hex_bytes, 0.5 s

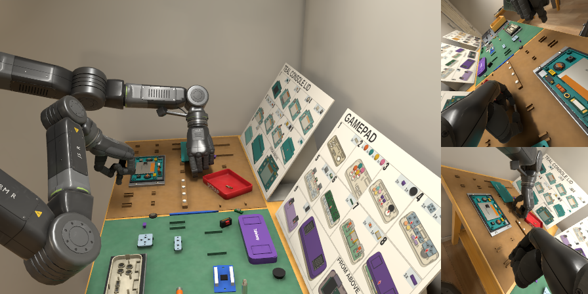R -257 473 866, 0 100 0, 83 0 56, 0, tips 21 44 80, 17 47 124, 6 43 74, -10 40 66, -22 38 60. L -78 540 1022, 0 100 0, -11 0 99, 7, tips 18 -31 106, 18 -62 108, 6 -43 70, -10 -40 62, -21 -39 56. Base. Camera 538, 0 41 91, 100 1 0

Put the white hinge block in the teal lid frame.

7FC7FF803800800800FFF800800800800800800800800800800800800800800800813812723800800800FFF7FA7F47F98008008008007FF7D28027F47CE8037F67D4800800800
